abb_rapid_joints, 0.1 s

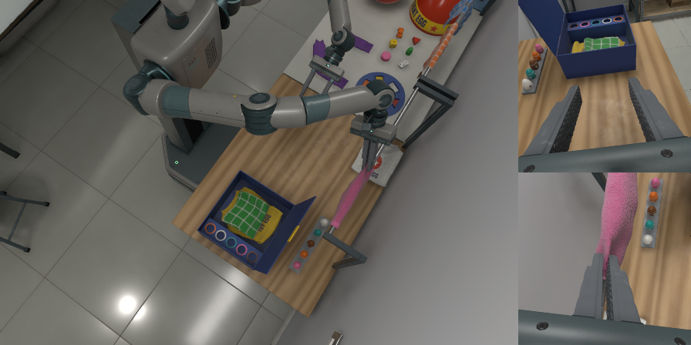R joints 112 -8 -113 44 -90 93 -37, 811 -26 450, 36 -42 -83, -92 0 -40, 6. L joints 73 66 -81 119 129 -44 -59, 504 147 307, 1 -87 -50, -100 0 0, 60. Torso joints 778. Base. Camera 709 -545 1586, -15 26 -95, 84 55 1
T_ROB_R: MoveAbsJ [111.9,-8.0,-113.0,44.3,-90.2,92.6,-37.3], vmax, fine, tool0;
T_ROB_R: g_MoveTo 5.7;
T_ROB_L: MoveAbsJ [73.2,65.6,-81.2,118.7,128.7,-44.3,-59.3], vmax, fine, tool0;
T_ROB_L: g_MoveTo 60.1;
Set_torso [777.5];
Set_base [0.0,0.0,0.0];

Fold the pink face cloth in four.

T_ROB_R: MoveAbsJ [111.9,-8.1,-113.0,44.2,-90.2,92.5,-37.3], vmax, fine, tool0;
T_ROB_R: g_MoveTo 6.0;
Set_base [0.1,0.1,0.0];
